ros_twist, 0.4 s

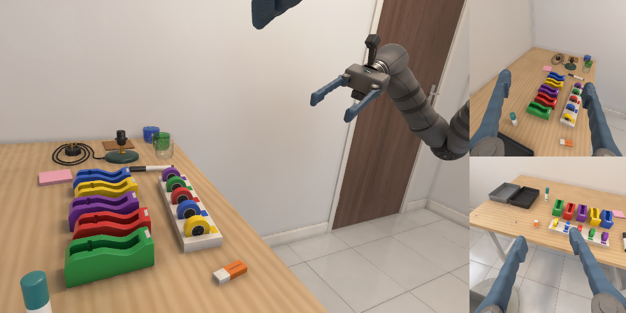R 407 -196 274, 48 77 -42, 88 -42 23, 75. L 534 218 415, 88 -39 -28, -44 -89 -11, 124. Camera 418 487 355, 28 -90 -33, -94 -32 8

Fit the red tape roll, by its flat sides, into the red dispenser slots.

right_twist: {linear: {x: 0.202, y: 0.097, z: -0.071}, angular: {x: -0.25, y: 0.39, z: -0.28}}
right_gripper: {position: 0.044}
left_twist: {linear: {x: 0.000, y: 0.000, z: 0.000}, angular: {x: 0.00, y: 0.00, z: 0.00}}
left_gripper: {position: 0.124}
